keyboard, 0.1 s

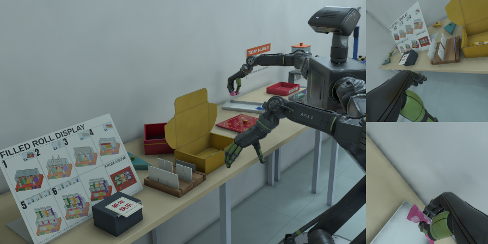R 277 644 2281, -3 100 0, -91 -3 40, 11, tips 18 34 124, 21 61 126, 4 59 127, -12 60 122, -27 63 110. L 186 592 1221, 0 100 1, 100 0 1, 96, tips 15 12 123, 21 -106 124, 4 -106 125, -13 -107 122, -28 -104 102. Base. Camera 740, -2 34 94, 100 5 0

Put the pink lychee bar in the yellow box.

R> a2 r1 s6 x3
